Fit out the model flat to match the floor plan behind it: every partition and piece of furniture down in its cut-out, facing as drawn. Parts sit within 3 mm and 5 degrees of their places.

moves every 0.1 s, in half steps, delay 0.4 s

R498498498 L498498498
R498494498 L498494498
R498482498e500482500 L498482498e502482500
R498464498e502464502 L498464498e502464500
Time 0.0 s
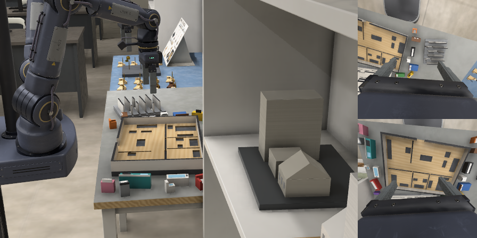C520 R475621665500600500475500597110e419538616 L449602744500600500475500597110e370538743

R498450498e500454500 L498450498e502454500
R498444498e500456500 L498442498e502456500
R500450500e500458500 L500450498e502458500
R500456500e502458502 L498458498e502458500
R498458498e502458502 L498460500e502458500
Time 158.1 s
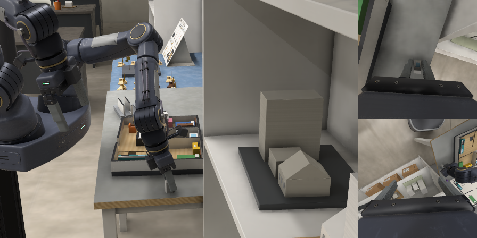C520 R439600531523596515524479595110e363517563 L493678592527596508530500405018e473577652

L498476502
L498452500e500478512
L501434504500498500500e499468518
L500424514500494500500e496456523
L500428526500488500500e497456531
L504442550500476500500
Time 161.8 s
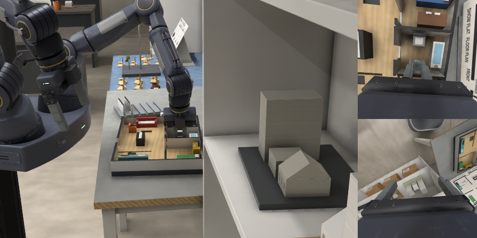C520 R439600531523596515524479595110e363517563 L500672668500596528600500501017e474559699

hold
L498502500
L498504502500500500515
L498504502500500500508
hold
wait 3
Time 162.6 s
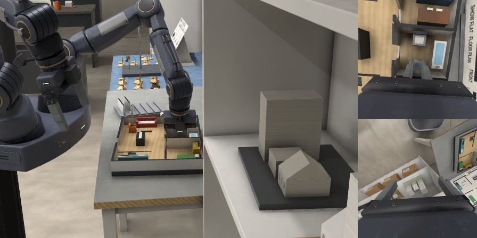C520 R439600531523596515524479595110e364517563 L500673667500596528600499502017e475560698

L498496500
L498486500
L498470500
L498446500e483472517
L496428503
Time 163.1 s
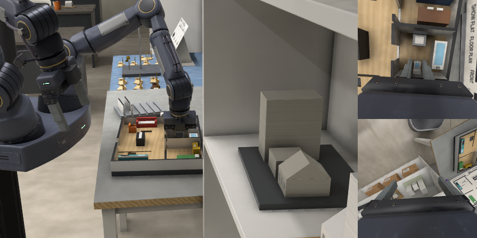C520 R439600531523596515524479595110e363517563 L500674668500596528600500502025e475560698

L492424513498498500500
L482432527498498500493
L470452550496496501500
L455470572494494501500
L446490590494492501500
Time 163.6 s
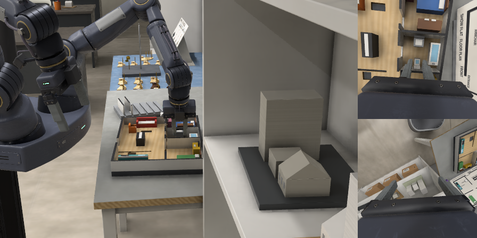C520 R439600531523596515524479595110e363517563 L499660668500596527600500502025e469552703

L441496599494492499500
L440500601492492499500
L440500601492492499500
L439500599494492499500
L439498599494492499500
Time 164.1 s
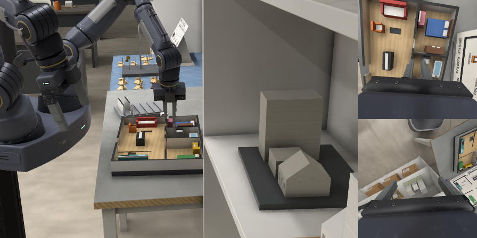C520 R439600531523596515524479595110e364517563 L488653687499597523600500507018e455540717

L438498602494492499500
L438500602492492499500
L438500602492492499500
L440498601494492499500
L441498599494494499500
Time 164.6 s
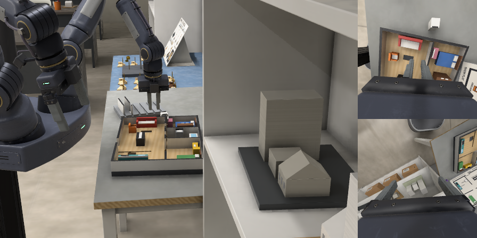C520 R439600531523596515524479595110e364517563 L473654713499599516599499514018e436531727

L439498599494494499500
L441500599494492499500
L442500601494492499500
L438498602494492499500e460506525
L439500599494494499500
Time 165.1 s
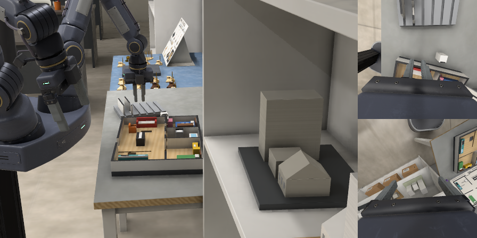C520 R439600531523596515524479595110e364517563 L457654740499600509598500521018e420527731

L441506595494494499500
L449514583493494497500
L462530563
L474544541498498500500
L487542518
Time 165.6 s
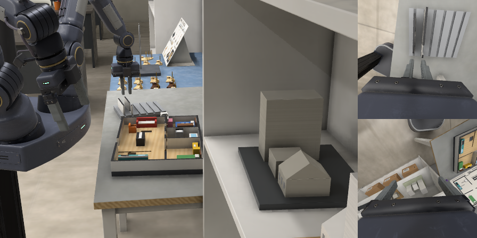C520 R439600531523596515524479595110e364517563 L442654766499600502596500528018e411529738

L497532505
L500516498
hold
hold
hold
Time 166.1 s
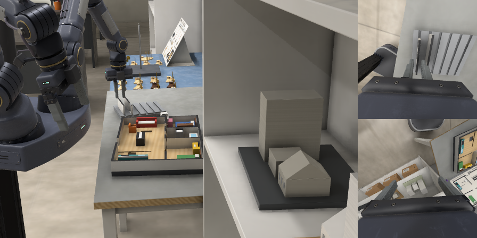C520 R439600531523596515524479595110e364517563 L436663776500600500595500530018e409536746

hold
hold
L500500498
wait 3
L500500500
L500504500
L500516500500500498500
L500526500
L498536500
L500538500
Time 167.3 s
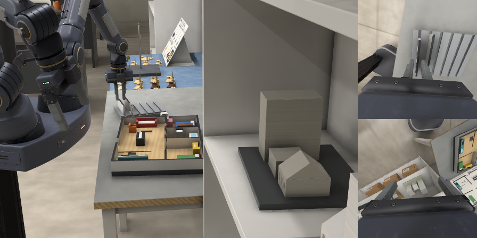C520 R439600531523596515524479595110e364517563 L436664775500600500595500530018e410537748

L500530500
L500520500502500500482
hold
hold
hold
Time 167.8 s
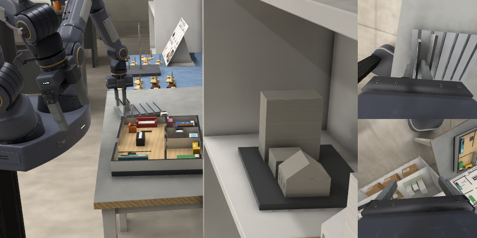C520 R439600531523596515524479595110e364517563 L436672775501600500595500530018e412544753

hold
hold
hold
L498490498
L498476498
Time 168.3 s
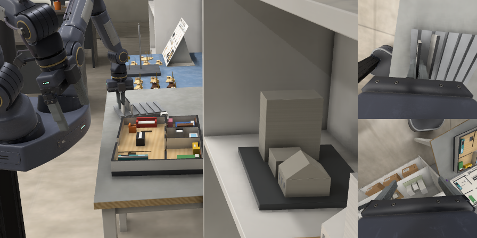C520 R439600531523596515524479595110e364517563 L436674775501600501595499530005e412544753

L498452500
L500434498
L500428488498504500500
L504432473498512500500
L510450448500522500500
L514470423500532500500
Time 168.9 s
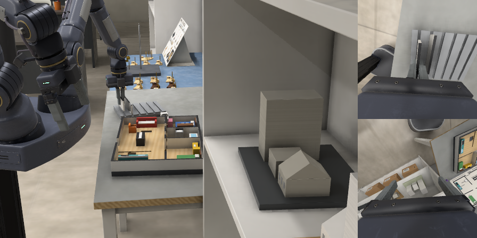C520 R439600531523596515524479595110e364517563 L436668776501600501595499530005e411541751

L519486406500542500500
L521496393500548500500
L522500387500550500500
L520500389498548500500
L520500391498548500500
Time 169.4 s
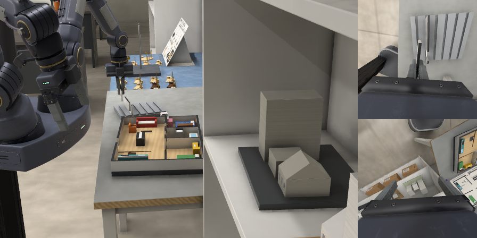C520 R439600531523596515524479595110e364517563 L439654760501600501600499508005e409528736

L522500389500550500500
L522500389500550500500
L520500389498548500500
L520502389498548500500
L522502387498550498500e550520510
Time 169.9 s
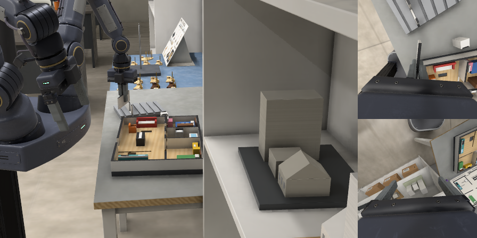C520 R439600531523596515524479595110e364517563 L445655731500600501593500463005e414524730

L522500387500550498500e560526508
L520500389500548500500
L520500387500550500500
L520500389498548500500
L520500391498548500500
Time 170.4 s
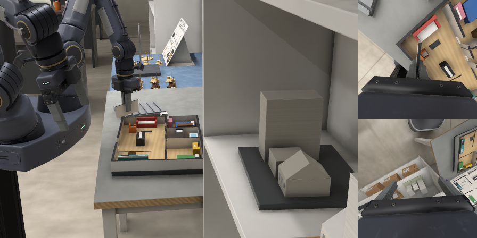C520 R439600531523596515524479595110e364517563 L451655702501600500568500426005e425528730

L520502391498548500500
L521504393500548500500
L518506402500544500500
L514514423500534500500e565544453
L509522446498524498500
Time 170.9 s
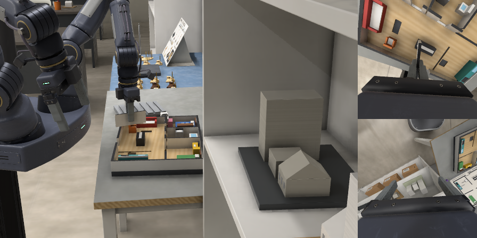C520 R439600531523596515524479595110e364517563 L456655676500600500533500406005e444536727

L504522473498514498500
L500516490
L498508500
hold
L498500502
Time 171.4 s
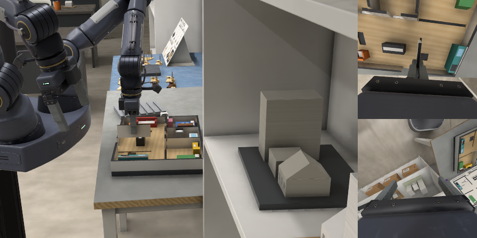C520 R439600531523596515524479595110e363517563 L460659655500600500502500400005e464548713

hold
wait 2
L498502500
L498510500
L498526500
L498538500
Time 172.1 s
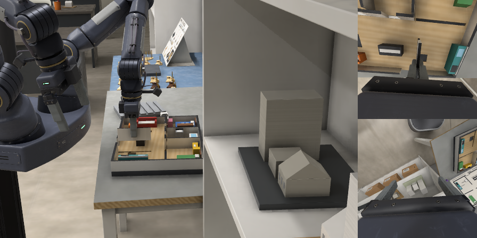C520 R439600531523596515524479595110e364517563 L460661655501600500502500400005e465549712

L498538500
L498530500500500500500
L498520502
L498514502
L498512500
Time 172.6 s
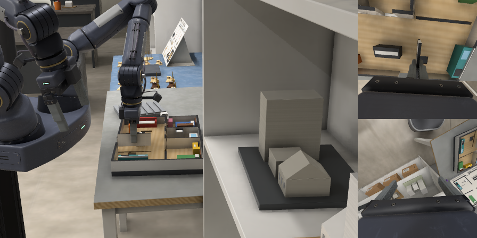C520 R439600531523596515524479595110e364517563 L460668655500600500502500400005e469554710

L498512500
hold
hold
hold
hold
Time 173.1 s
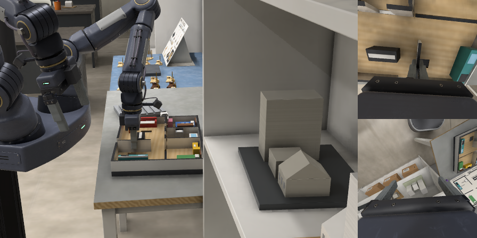C520 R439600531523596515524479595110e364517563 L460672655500600500502500400005e471557708

L500502500
L500504500500500500514
L498504502500500500511
hold
hold
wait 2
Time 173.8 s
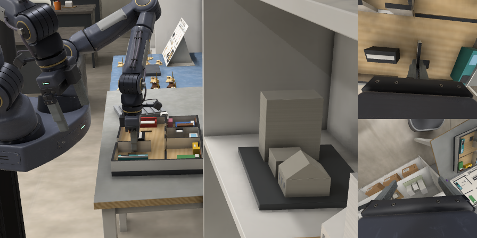C520 R439600531523596515524479595110e364517563 L460673655500600500502500400005e472558708

L498496500
L498486500
L498474500
L500454502e477470518
L501440506500496500500
